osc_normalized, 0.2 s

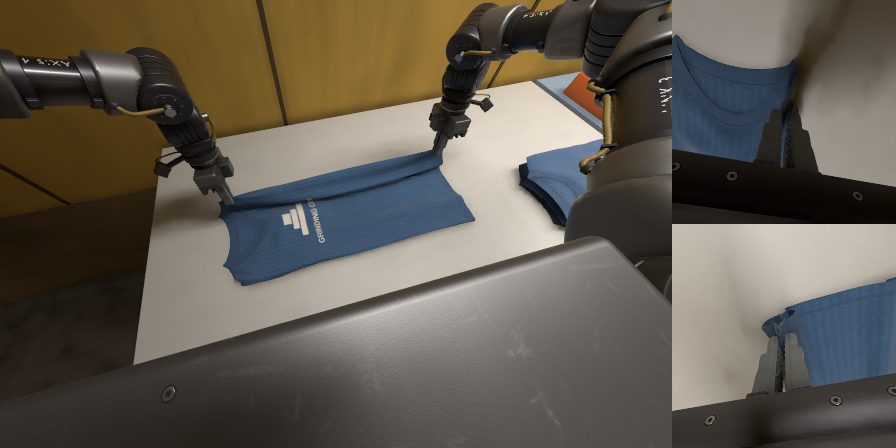R 553 -457 868, -13 0 -99, -99 0 13, 5. L 532 166 869, -13 0 -99, 99 0 -13, 7. Base. Head -15 60. Camera 115 -18 1351, 48 -13 -87, -26 -97 0

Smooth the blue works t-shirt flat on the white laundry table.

[0.085, 0.001, -0.094, 0.009, 0.022, -0.002, 0.87, 0.086, 0.003, -0.097, 0.003, 0.030, 0.000, 0.88, 0.000, 0.000, 0.000, 0.000, 0.000]
